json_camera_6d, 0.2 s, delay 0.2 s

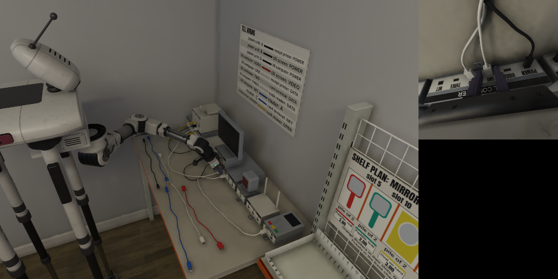R 55 171 1593, 43 63 64, -41 -50 77, 26. Base. Camera 1850, 0 -84 -55
{"arm": {"position": [0.055, 0.171, 1.593], "rotation": [-0.805, 0.591, -0.045, -0.408, -0.498, 0.765], "gripper": 0.026}, "base": [0.000, 0.000, 0.000]}

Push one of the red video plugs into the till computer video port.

{"arm": {"position": [0.031, 0.153, 1.558], "rotation": [-0.751, 0.645, -0.140, -0.532, -0.465, 0.708], "gripper": 0.026}, "base": [0.000, 0.000, 0.000]}
